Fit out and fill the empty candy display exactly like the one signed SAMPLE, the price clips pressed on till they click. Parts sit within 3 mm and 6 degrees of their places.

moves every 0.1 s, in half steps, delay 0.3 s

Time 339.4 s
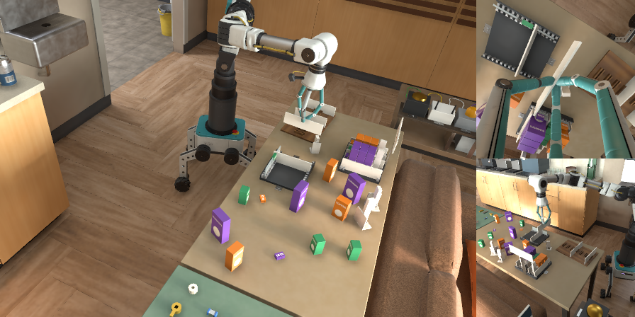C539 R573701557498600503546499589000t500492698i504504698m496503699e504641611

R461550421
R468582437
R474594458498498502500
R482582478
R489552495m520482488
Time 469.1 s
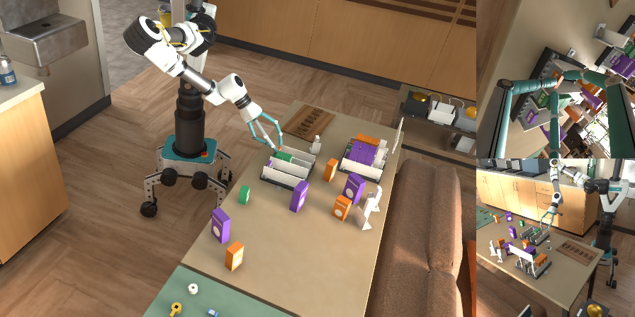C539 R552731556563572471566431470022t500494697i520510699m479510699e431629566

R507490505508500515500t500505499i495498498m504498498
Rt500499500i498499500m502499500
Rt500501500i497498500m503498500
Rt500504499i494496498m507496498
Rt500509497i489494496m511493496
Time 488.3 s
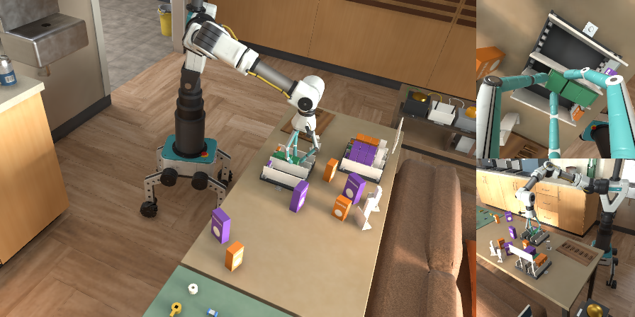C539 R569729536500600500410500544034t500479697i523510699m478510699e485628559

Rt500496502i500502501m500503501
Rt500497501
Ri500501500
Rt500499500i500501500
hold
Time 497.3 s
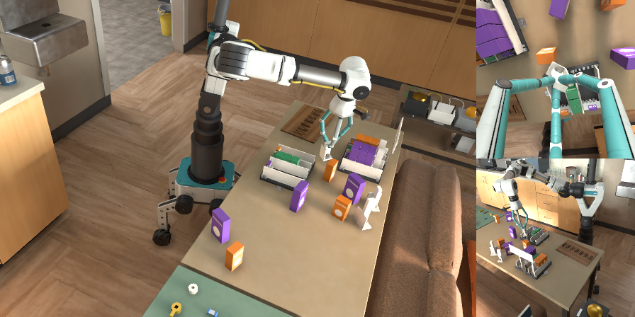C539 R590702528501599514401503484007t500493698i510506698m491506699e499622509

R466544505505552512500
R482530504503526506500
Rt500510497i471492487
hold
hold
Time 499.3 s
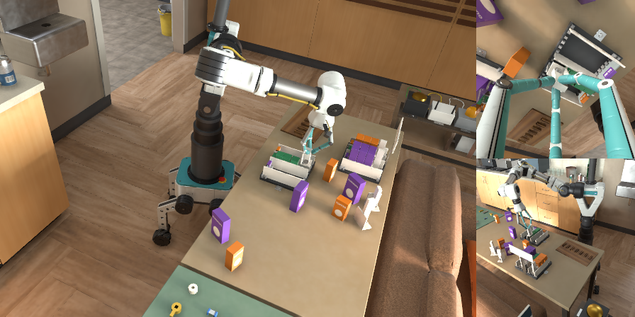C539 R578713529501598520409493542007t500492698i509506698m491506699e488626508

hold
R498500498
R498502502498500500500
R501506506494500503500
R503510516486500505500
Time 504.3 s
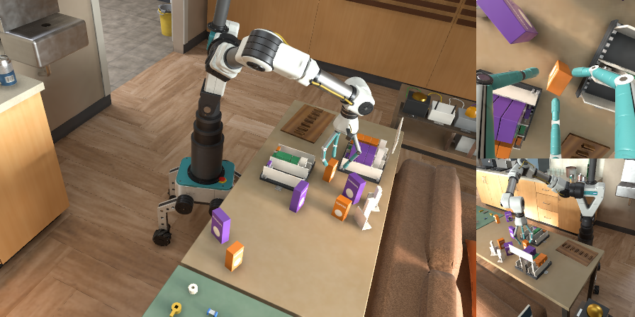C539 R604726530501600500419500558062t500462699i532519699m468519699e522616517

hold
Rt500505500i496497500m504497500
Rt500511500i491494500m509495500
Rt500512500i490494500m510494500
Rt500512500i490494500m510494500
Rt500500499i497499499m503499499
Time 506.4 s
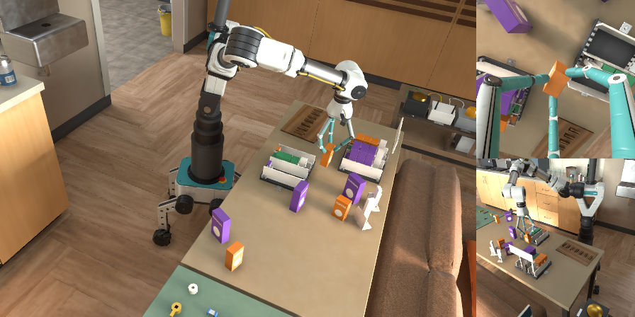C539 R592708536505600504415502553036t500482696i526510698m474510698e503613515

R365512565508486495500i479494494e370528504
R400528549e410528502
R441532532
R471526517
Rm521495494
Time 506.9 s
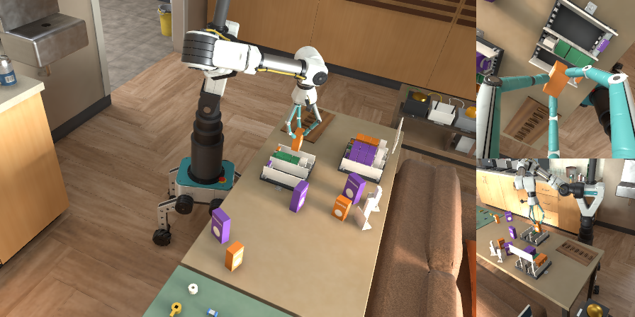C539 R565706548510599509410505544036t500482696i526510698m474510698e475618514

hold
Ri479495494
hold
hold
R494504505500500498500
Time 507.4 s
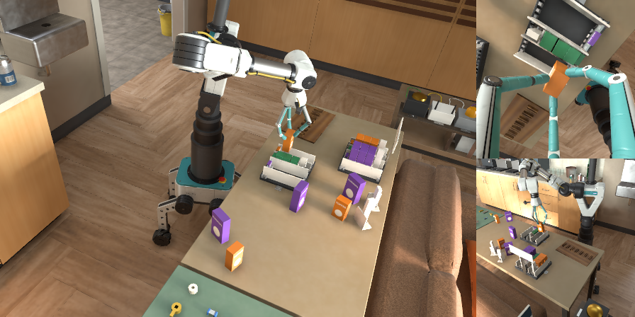C539 R562710550509599510410503543036t500482696i526510698m474510698e473619514

R491510509
R489516509
R489514507i478495494m522495494
R490510501
R492504497
R493502495
R496500498
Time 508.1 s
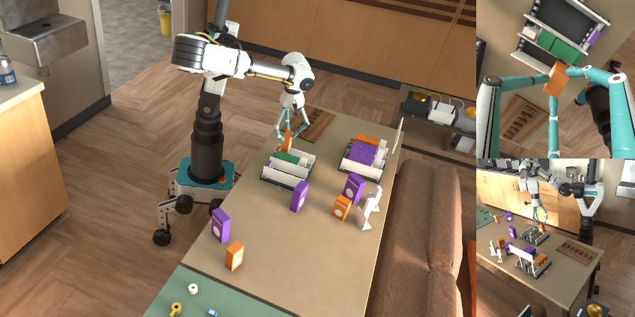C539 R560713551509599510410504543036t500483696i526510698m474510698e472620514

R498502502498500500500
R501506506496500500500
R503512514490500505500
R506518520485500507500
R508526523483500508500
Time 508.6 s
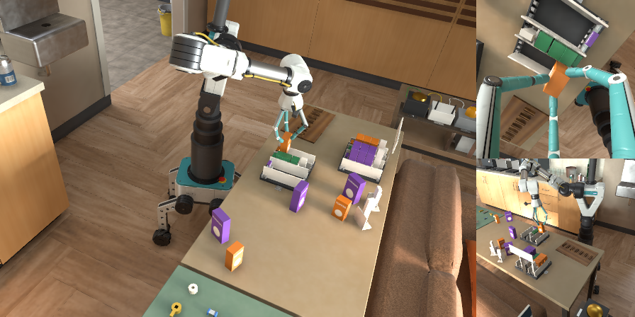C539 R560714550509599510410504543036t500483696i526510698m474510698e471620514

R506532522483500508500
R504536518
R501536512492500503500
R499534506
R498528504
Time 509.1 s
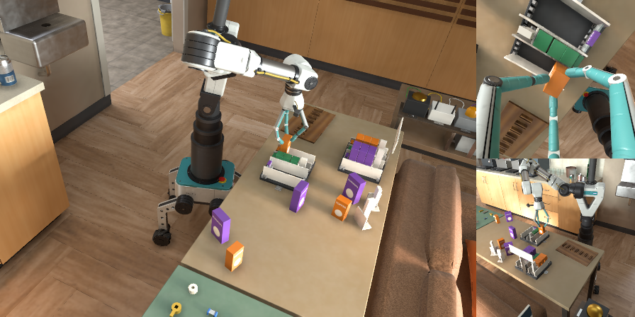C539 R561718552505600501410504543036t500483696i526510698m474510698e483616514

R498518504i478496494
R498510502t500503499i483496496m517496496
Rt500501500i494499499m506499499
Rt500499500i501500500m499500500
R498498502t500498500m499501500
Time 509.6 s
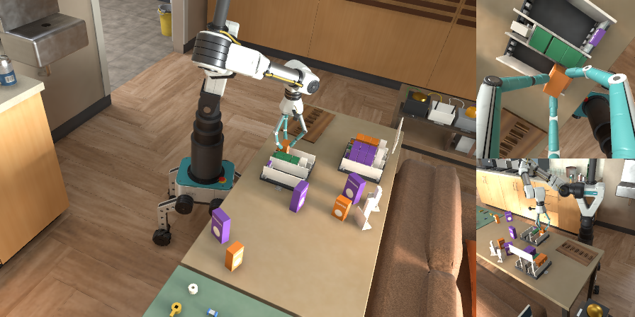C539 R561725553504600498410504543036t500483696i526510698m474510698e487617513

Rt500498500i501501500m499501500
Rt500498500i502501500m499502500
Rt500492501i505504500m496504500
Rt500487502i505506500m495506500
Rt500488503i502505501m497505501
Rt500492502i500503501m500503501
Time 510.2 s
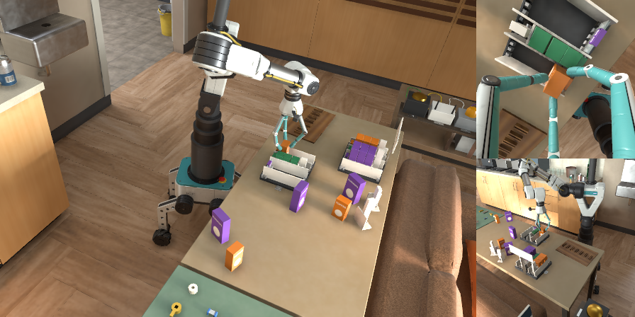C539 R561725553504600498410504543043t500479696i529511699m471512699e487617513

Rt500496501
Ri499501500
hold
hold
R502480500
R507464489500496500500t500498500i501501500m499501500
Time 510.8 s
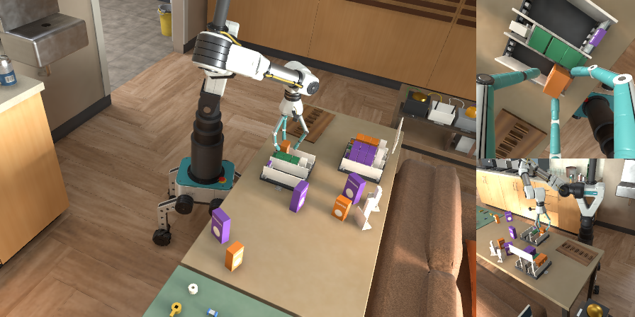C539 R561725553504600498410504543060t500464699i532518699m468518700e487617513

R526446459500482500500
R547440423498462502500
R568452391498444502500
R582466370498430504500
R587482359498422504500
R591490353498416502500
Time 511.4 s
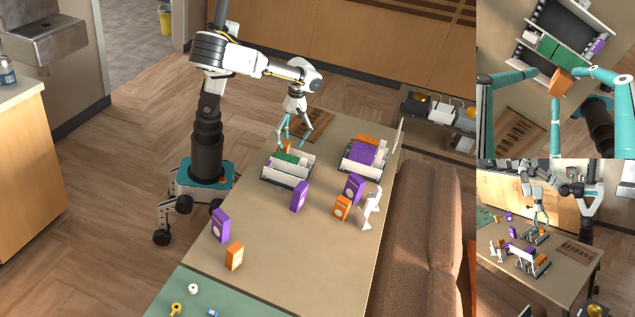C539 R565718546504600499406504533062t500462699i532519699m467518700e485619512

R591492351498412502500
R589494351498410502500
R589494351496412502500
R589496353496414500500
R587506357498420500500
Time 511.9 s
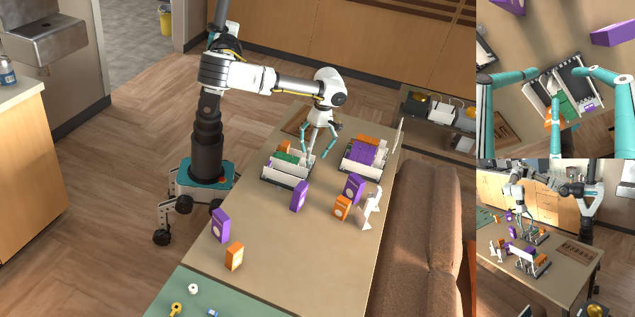C539 R581714521502600500401502487062t500462699i532519699m467518700e492629506

R582518368498430500500
R563530400498448498500
R542538436498466498500
R519528470
R507516489
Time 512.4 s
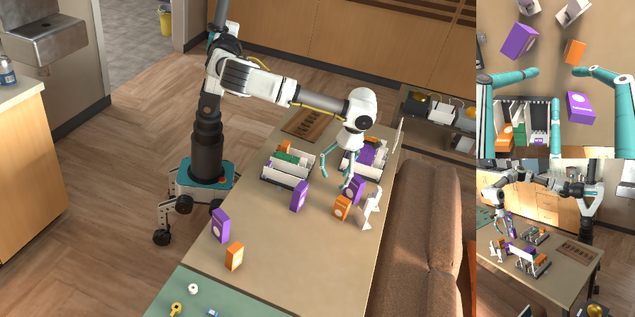C539 R599716491499600501425500434062t500462699i532519699m467518700e513631507

R502504498498496498500
hold
hold
hold
hold
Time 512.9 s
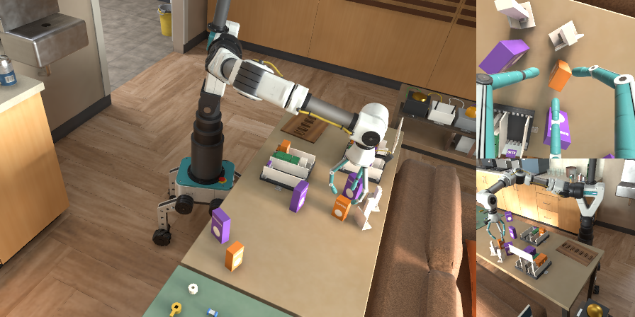C539 R603721484500600500433500426062t500462699i532519699m467518700e517633507

hold
R496496504
hold
hold
R496496504
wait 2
R496510502500498498500
R496524502
R496534500
R496534500
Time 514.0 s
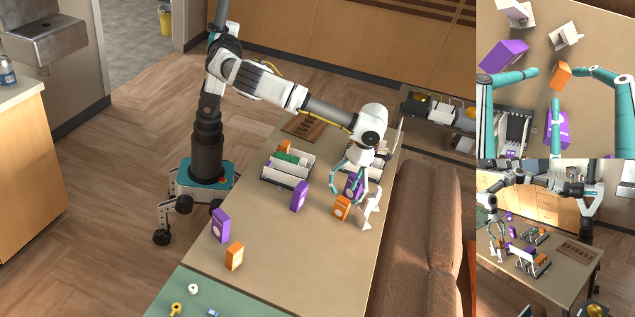C539 R603721485500600500433500426062t500462699i532519699m467518700e516633507

R496524502
hold
hold
hold
hold
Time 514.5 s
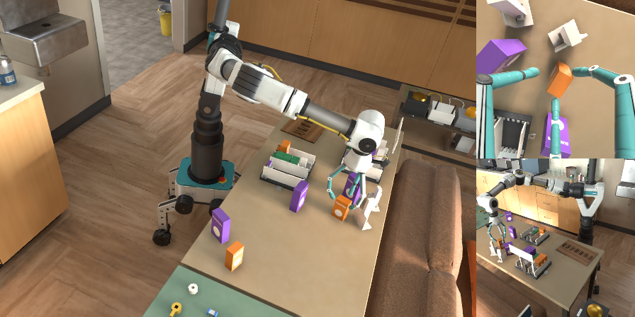C539 R603727484501600500434500425062t500462699i532519699m467518700e516635506

Rt500502500i498499500m503499500
Rt500508500i493496500m507496500
Rt500511500i490494500m511494500
Rt500511500i490494500m511494500
Rt500502500i499500499m502500499
Rt500501499i493497498m507497498
Rt500506497i485493495m514493495
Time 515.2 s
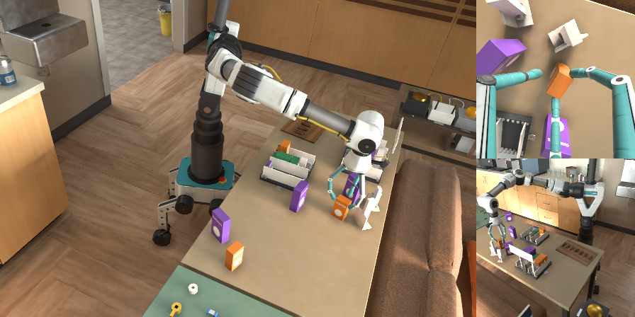C539 R603727484501600500434500425047t500472699i528515700m473514700e516635506

Rt500513496i478489493m522489493
Ri478490494
hold
R498494502t500504499
R498482502i479494494
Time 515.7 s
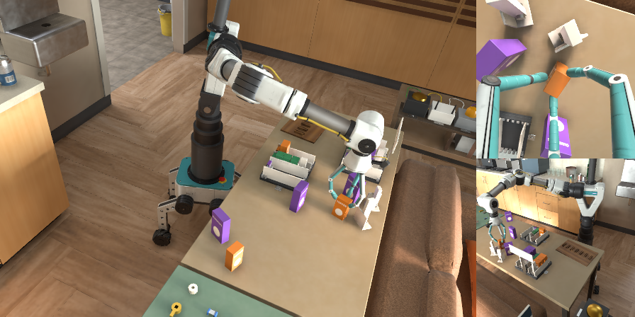C539 R603727484501600500434500425036t500482696i526510698m474509699e516635506

R496462504500506500500
R491430515502518498500
R481404530504534498500
R464402562506548497500m522494494
R444416594506560497500i478494494
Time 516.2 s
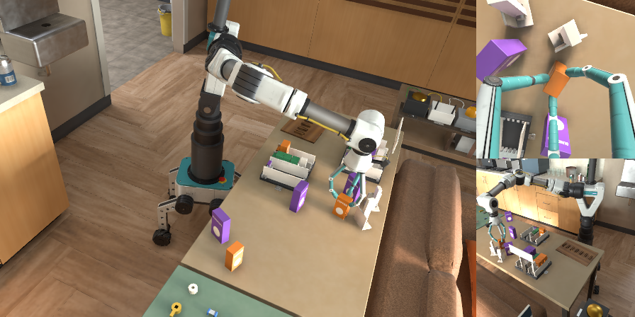C539 R603726484501600500434500425036t500482696i526509698m474509699e516635506

R431438619508566497500
R424454634508572499500
R421462640510574499500
R421466642510578501500i478495494
R421466642512578501500
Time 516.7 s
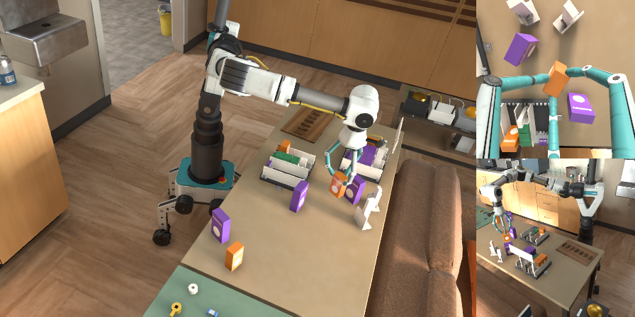C539 R595709499504600502412505453036t500482696i526509698m474509699e501631506

R419466640512578501500
R419468640512574501500
R420474638512570503500
R429502625512564503500
R441534604510556503500
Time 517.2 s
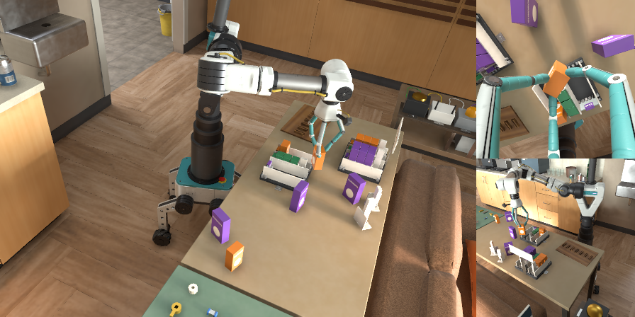C539 R582703523507600506400507497036t500482696i526510698m474509699e488630506

R460554568508542503500
R477554538506526501500
R492536517504514502500
hold
R498506504
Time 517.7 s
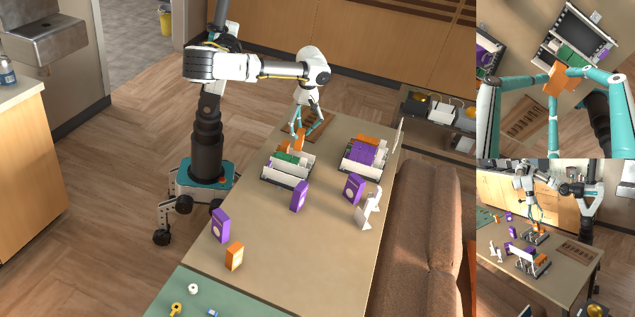C539 R569705545509599509407505537036t500482696i526510698m474509699e479625509

hold
hold
hold
Rm522495494
hold
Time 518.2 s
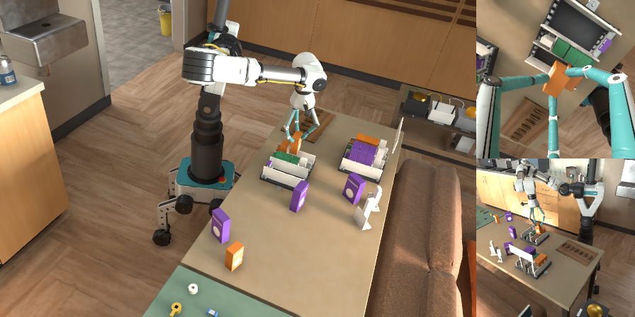C539 R568710547509599510410503543036t500482696i526510698m474509699e479626509

R500496502
Ri477495494
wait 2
R495504507500498502500t500503499
R491512509498496504500
R489516511
R491516509m523495494
R490510503
R492504497
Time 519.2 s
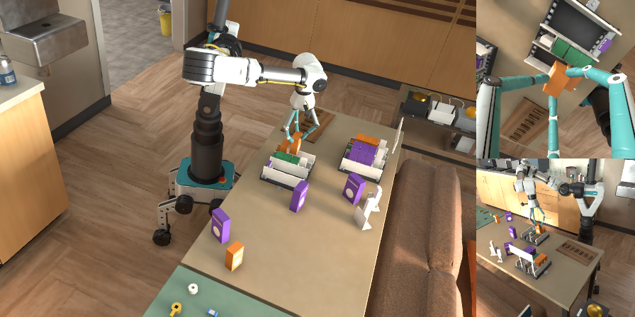C539 R568711547507599510409502542036t500482696i526510698m474509699e480626509

R493500495
R496500496
R498502502
R501506506496500502500
R503512514490500505500
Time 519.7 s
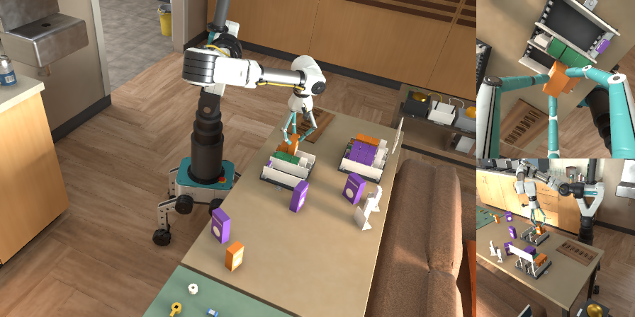C539 R566713547507599510409502541036t500482696i526510698m474509699e479627509

R506518520485500507500
R508526521483500508500i477496494
R506532522483500508500
R504536518
R501538512492500503500i477495494
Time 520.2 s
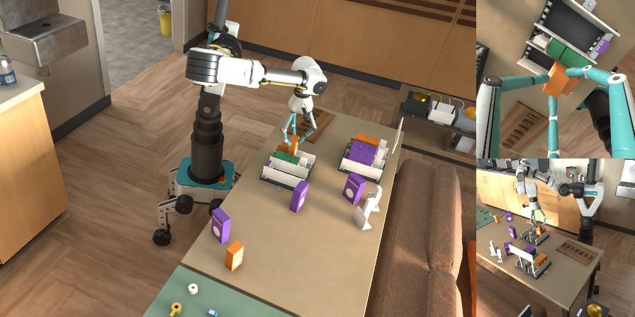C539 R567716548504600505409502541036t500482696i526510698m474509699e486625509

R501534508m523496494
R498528504
R498518504
Rt500502500i483496496m517496496
Rt500501500i494499499m506499499
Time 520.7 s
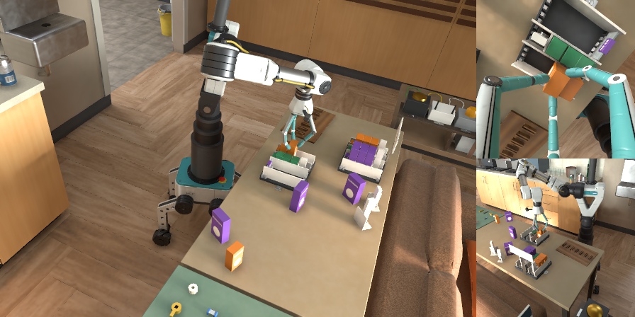C539 R567722550501600498409502541036t500482696i526510699m474509699e493622509

Rt500499500i501500500m499500500
R498498502t500499500i501501500m499501500
Rt500498500i501501500m499501500
Rt500497500i501501500m499502500
Rt500491501i504504500m496504500
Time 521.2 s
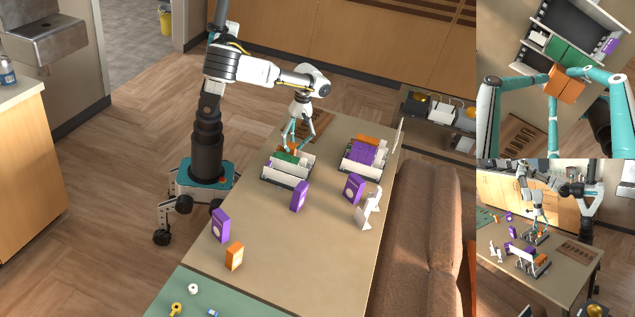C539 R567725550501600498409502541040t500481696i528511699m472510699e494623509

Rt500488502i505506500m495507500
Rt500489502i503505500m497506500
Rt500493502i500503501
Rt500496501m501501500
hold
hold
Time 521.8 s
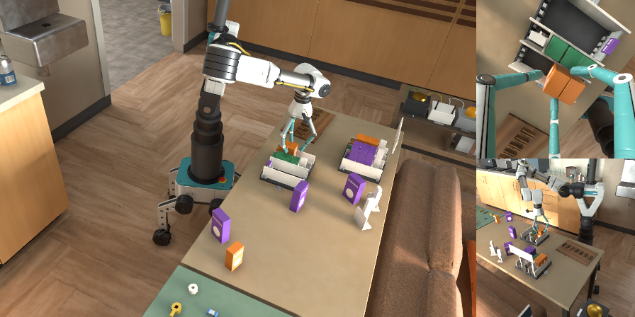C539 R567725550501600498409502541058t500467698i533517699m468517699e494623509

R498484500t500499500
R495468494
R485446471500502500500
R473432444500506500500t500498500i501501499m499501500
R457440410500508500500
R447456384500510500500i501501500
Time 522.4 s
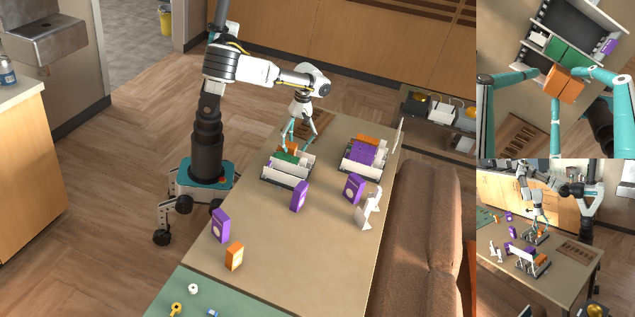C539 R567723549501600498409502541060t500464699i532518700m468518699e491623509

R440476369500512500500
R437488361500512500500
R435494359500512502500
R435498359500512502500
R437504363500512502500
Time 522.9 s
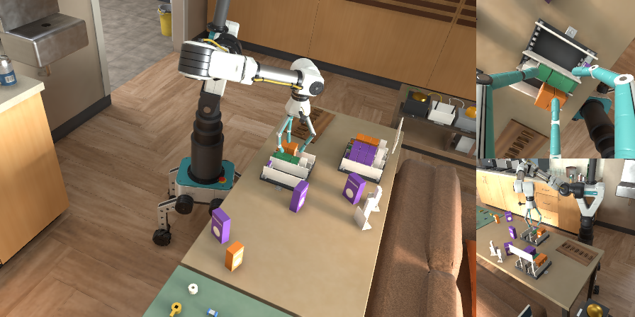C539 R559714530501600499411502546063t500462699i533519700m468518699e471623513

R442508373498512500500
R455514402498508500500
R468516433498506500500
R481514464
hold
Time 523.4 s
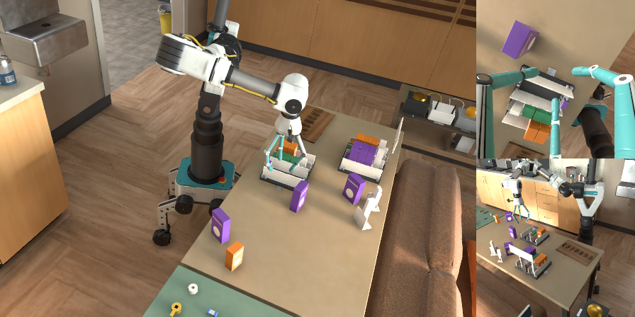C539 R548715504501600500415501553063t500462699i533519700m468519699e460622517

hold
hold
hold
B500499500
B497491500
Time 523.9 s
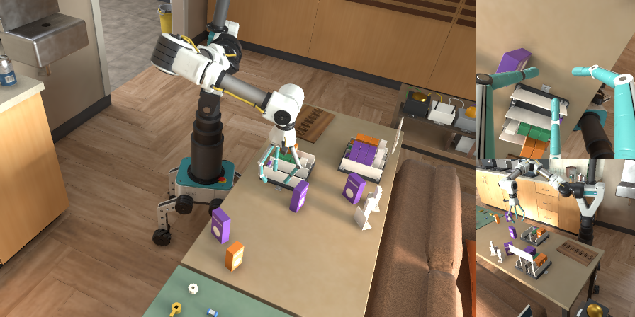C539 R544717497501600499416501555063t500462699i533519700m468519699e459623517

B491477499
B486464498
B485460498
B488466499
B493481499
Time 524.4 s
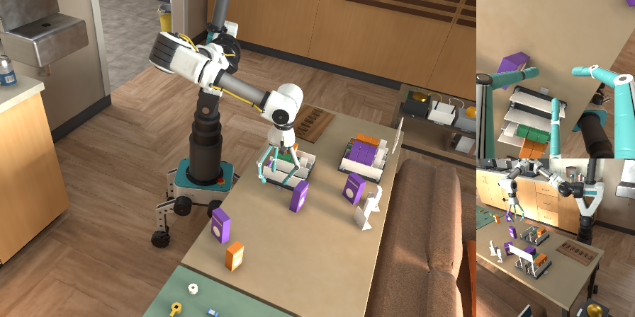C539 R540716491500600498417501555063t500462699i533519700m467519699e455623510

hold
hold
hold
hold
hold
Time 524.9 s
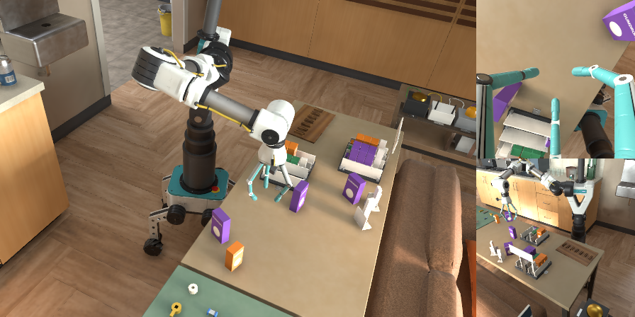C539 R535718479501600500417501555063t500462699i533519700m468519699e450622501

hold
hold
hold
hold
hold
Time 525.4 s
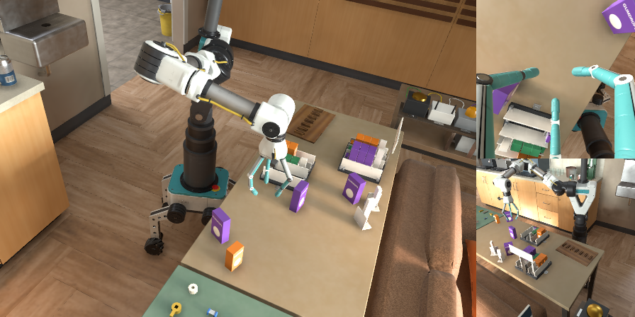C539 R536717480500600499417501555063t500462699i533519700m468519699e450623501

hold
hold
hold
R491496487
R483494466500502500500
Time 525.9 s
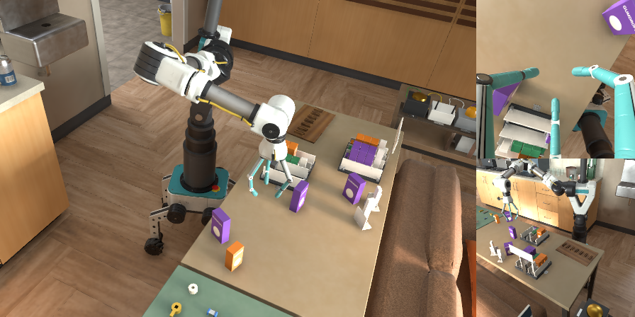C539 R536717480500600499417501555063t500462699i533519700m468519699e450623501

R465492429500506500500
R451490394500508500500
R439488367500512500500
R431488352500512500500
R428488346500514500500
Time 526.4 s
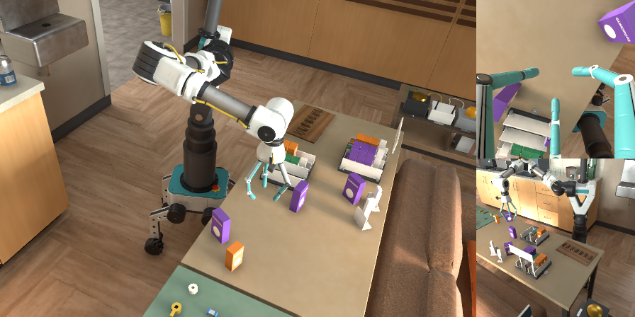C539 R532716472500600499418501557063t500462699i533519700m468519699e448623502

R426490345500514500500
R429500348498514500500e525544467
R434512360498512500500
R449526394
R465534433498506502500
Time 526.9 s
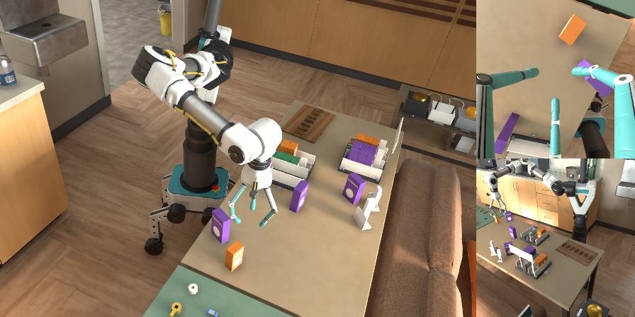C539 R519715442501600501423500564063t500462699i533519700m468519699e449627499

R483528468
hold
R496504498498500500500
hold
hold
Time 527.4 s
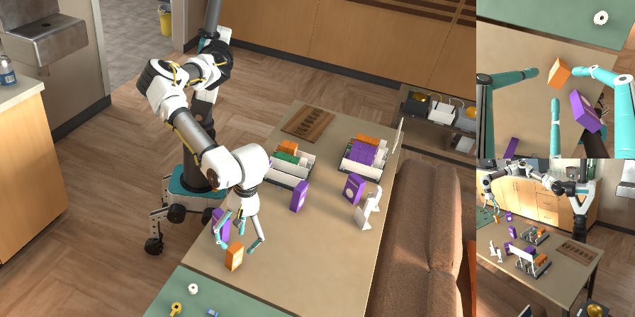C539 R512720428500600500426500567063t500462699i533519700m468519699e453633495

hold
R500512504498502500500
R498526504498506498500
R498536504
R498534504
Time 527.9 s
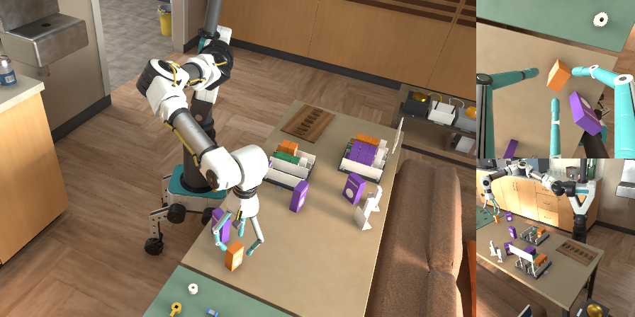C539 R512721428500600500426500567063t500462699i533519700m468519699e452633495

R498522504
R498512504
hold
hold
hold
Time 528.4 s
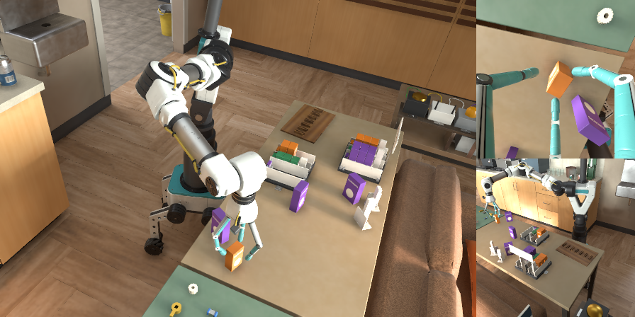C539 R512727428501600499428501569063t500462699i533519700m468519699e452634495

hold
Rt500505501i495497500m504498501
Rt500511501i490494500m509495501
Rt500512500i489494500m510494500
Rt500512500i489494500m511494500
Rt500502498i494498498m506498498
Rt500505498i487495496m513495496
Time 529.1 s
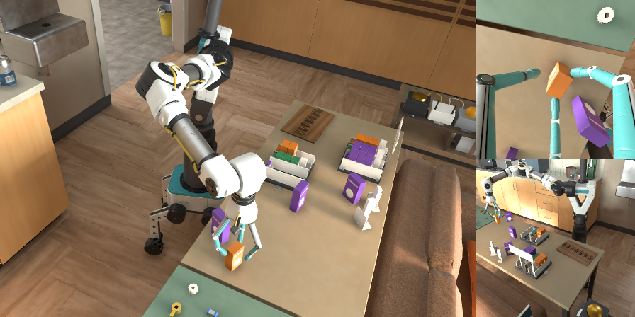C539 R512727428501600499428501569049t500470700i527515700m472515700e452634495

Rt500509496i480491493m520491493
Rt500511496i478490493m522490493
hold
Rt500504499
R498488502
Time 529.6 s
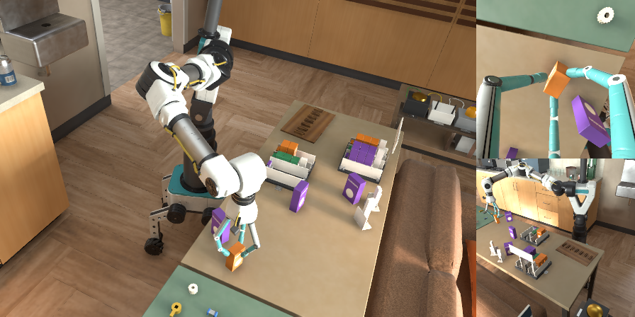C539 R512727428501600499428501569036t500482697i526510699m474510699e452634495

R498472502i478493494
R503444510500498500500i478494494m521494494
R508410521502496500500
R521392546502494500500
R538390575502494498500
